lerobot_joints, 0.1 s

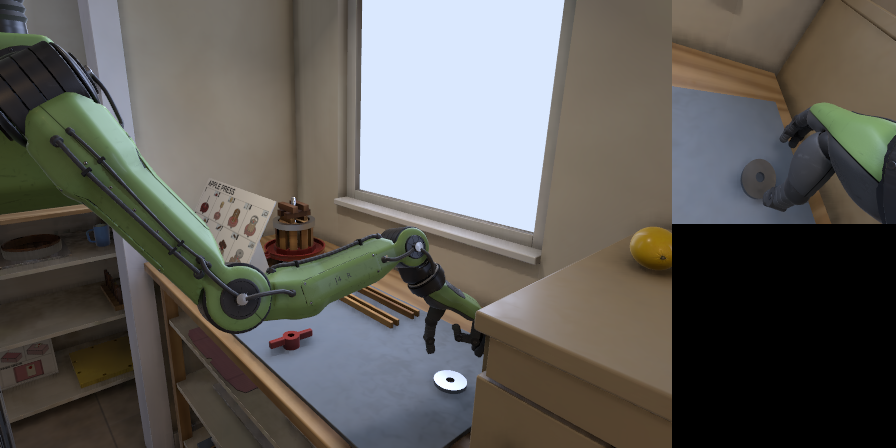R joints 28 21 71 -69 32, 616 -388 89, -1 0 -100, 80 -60 0, 68, tips 15 5 124, 23 88 126, 6 88 125, -10 40 66. Torso joints 783. Camera 27 -826 529, 57 77 -28, 80 -60 0
{"j1.pos": 27.8, "j2.pos": 21.4, "j3.pos": 71.4, "j4.pos": -68.8, "j5.pos": 32.0, "grip.pos": 71, "thumb_x.pos": 14.8, "thumb_y.pos": 5.2, "thumb_z.pos": 124.3, "index_x.pos": 23.4, "index_y.pos": 88.0, "index_z.pos": 125.6, "middle_x.pos": 6.3, "middle_y.pos": 88.4, "middle_z.pos": 125.2, "ring_x.pos": -9.8, "ring_y.pos": 40.5, "ring_z.pos": 65.8, "t1.pos": 783.1}

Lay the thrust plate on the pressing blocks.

{"j1.pos": 27.9, "j2.pos": 21.6, "j3.pos": 73.3, "j4.pos": -70.7, "j5.pos": 32.0, "grip.pos": 70, "thumb_x.pos": 15.2, "thumb_y.pos": 5.7, "thumb_z.pos": 124.1, "index_x.pos": 24.2, "index_y.pos": 88.2, "index_z.pos": 124.8, "middle_x.pos": 6.3, "middle_y.pos": 88.4, "middle_z.pos": 125.2, "ring_x.pos": -9.8, "ring_y.pos": 40.5, "ring_z.pos": 65.9, "t1.pos": 756.2}
